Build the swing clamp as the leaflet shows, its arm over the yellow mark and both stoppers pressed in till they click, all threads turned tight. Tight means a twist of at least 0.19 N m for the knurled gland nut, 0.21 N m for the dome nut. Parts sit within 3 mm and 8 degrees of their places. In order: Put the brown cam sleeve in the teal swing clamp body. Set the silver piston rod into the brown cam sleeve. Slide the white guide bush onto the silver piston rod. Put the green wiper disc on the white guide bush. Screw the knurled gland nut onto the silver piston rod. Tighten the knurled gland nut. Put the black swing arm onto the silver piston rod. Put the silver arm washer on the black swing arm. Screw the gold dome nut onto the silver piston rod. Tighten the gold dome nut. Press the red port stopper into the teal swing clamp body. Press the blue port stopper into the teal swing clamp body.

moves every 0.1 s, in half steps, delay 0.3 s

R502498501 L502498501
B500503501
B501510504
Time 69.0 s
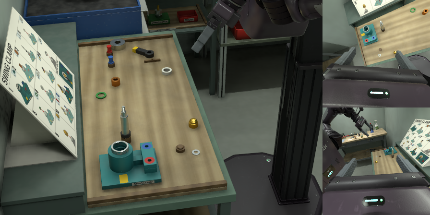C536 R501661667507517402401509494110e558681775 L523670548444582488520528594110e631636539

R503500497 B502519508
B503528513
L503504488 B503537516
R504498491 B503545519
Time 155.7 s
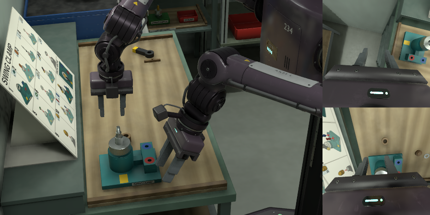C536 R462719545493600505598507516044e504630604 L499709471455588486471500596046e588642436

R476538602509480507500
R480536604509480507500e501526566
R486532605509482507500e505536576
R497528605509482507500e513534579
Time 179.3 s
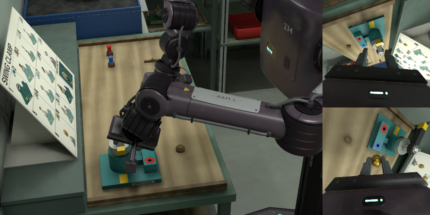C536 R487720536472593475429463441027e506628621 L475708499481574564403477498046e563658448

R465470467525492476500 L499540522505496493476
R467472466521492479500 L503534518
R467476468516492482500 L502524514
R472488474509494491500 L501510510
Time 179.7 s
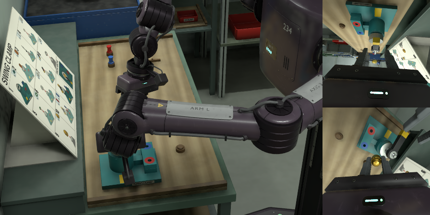C536 R478713529487598487430482431027e506626607 L471713505488564576401500484046e557662454

R481502482502496498500
R491506495
L505498505
hold
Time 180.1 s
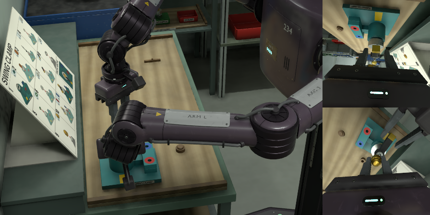C536 R470709521500600500433500425027e511626585 L471719507488564576401500484036e556665455

hold
hold
hold
hold
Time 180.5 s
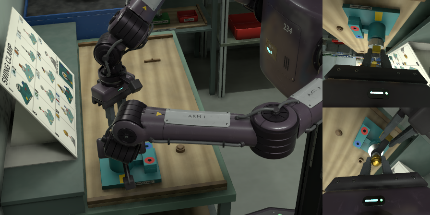C536 R469710520500600499434500425027e511627584 L471719507488564576401500484022e556665455

hold
hold
hold
R503498506 L505498503
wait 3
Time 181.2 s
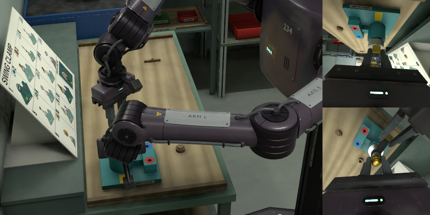C536 R469710520500600499434500425027e511627584 L471719507488564576401500484022e556665455

R504502501502500500500
R504508501
R505512503
R505512503
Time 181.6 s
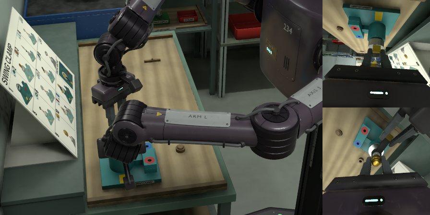C536 R469710520500600499434500425027e511627584 L471719507488564576401500484022e556666454

R503510504
R503508504
R503504504 L505498503
hold
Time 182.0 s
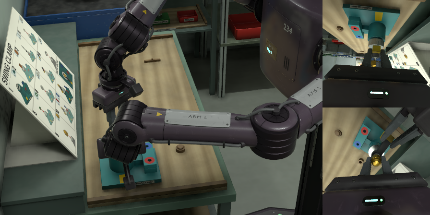C536 R469713520501600500434501425027e510629583 L471719507488564576401500484022e556666454

hold
hold
R503502504500542500500
R503502504500586500500e495516495
R503502504500602500500e497512496
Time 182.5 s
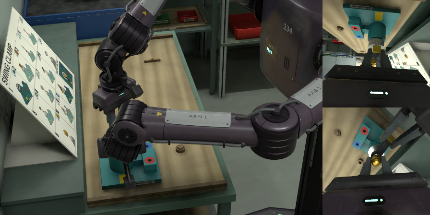C536 R469714520500600500434500425027e510629583 L471719507488564576401500484022e557666454

R503502504500602500500e499508492
R503502504500602500500e499508492
R503502504500602500500e499508492
R503502504500602500500e499510492
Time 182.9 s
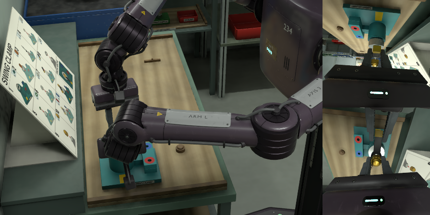C536 R469714520500600500401500486027e509630584 L471719507488564576401500484022e557666454

R503502504500602498500e501506492
R503502504500602498500e503504492
R503502504500602500500e501506492
R505502503500602500500e499508494
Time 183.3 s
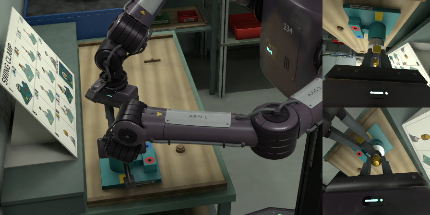C536 R469714520500600500419500559027e509631584 L471719507488564576401500484022e557666454

R503502504500604500500e501504494
R503502504500602500500
R505502503500602500500e497510492
R503502504500602498500e503502492
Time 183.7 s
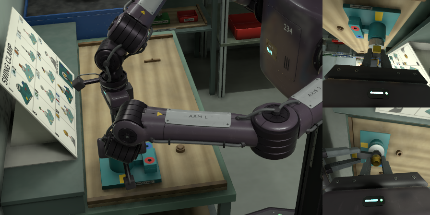C536 R469714520500600500475500597027e509631584 L471719507488564576401500484022e557666454

R505502503500602500500e503502492
R505502503500602500500e501506492
R505502503500602500500e501506492
R505502503500602498500e501506492
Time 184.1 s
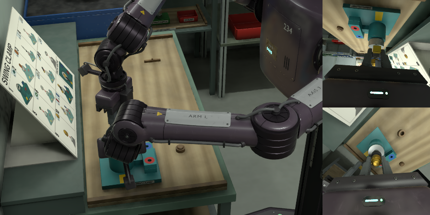C536 R469714520500600500558500582027e509631584 L471719507488564576401500484022e557666454

R505502503500602500500e499508492
R505502503500602500500e499510490
R505502503500602498500e501508490
R504502501500602498500e503506490
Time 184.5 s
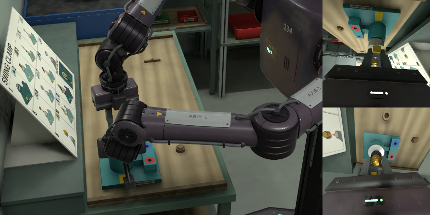C536 R469714520500600500596500527027e509630584 L471719507488564576401500484022e557666454

R504502501500600500500e503506490
R504502501500600500500e501508490
R504502501500602500512e499510492
R504502501500602498500
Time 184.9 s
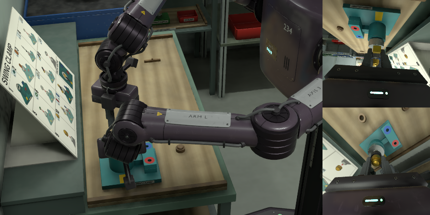C536 R469714520500600500587500451027e509631584 L471719508488564576401500484022e557666454

R504502501498594498500
R503502504498560500500
hold
R504500501
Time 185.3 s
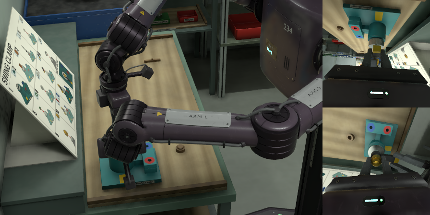C536 R469714520500600501529501404027e509632584 L471719507488564576401500484022e557666454

hold
R503498504500500500500
R503498504
hold
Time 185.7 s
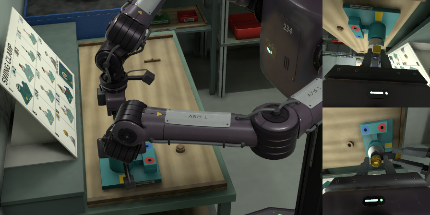C536 R469714520500600500512500401039e507634584 L471719507488564576401500484022e557666454

hold
R502498502500456500500e509492491
R502498502500410500500
R503500504500394500500e514480488
R503500504500394500500
R503498504500394500500
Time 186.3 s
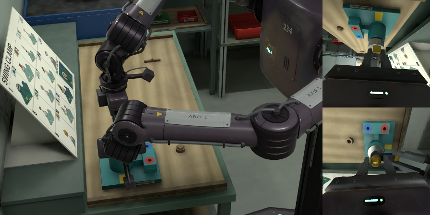C536 R469714520500600500535500406039e508633584 L471719507488564576401500484022e557666454

R503498504500396500500
R501498504500396500500e507496491
R501498504500394500500
R503500504500394500500e501504494
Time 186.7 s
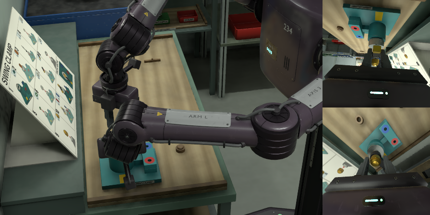C536 R470714520500600500596500470039e512627583 L471719507488564576401500484022e557666454

R503500504500394500500e495512497
R503500504498394500500e495510493
R502498502500394500500e499508494
R502498502500396500500
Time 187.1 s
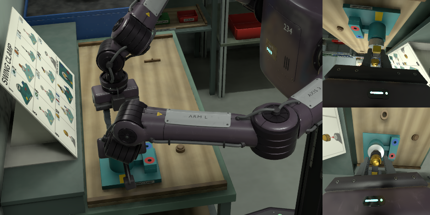C536 R469714520500600500592500540039e512626583 L471719507488564576401500484022e557666454

R502498502500396500500e503502492
R503498504500394500500e499508494
R503500504500394500500e497510494
R503500504500394500500e499508494
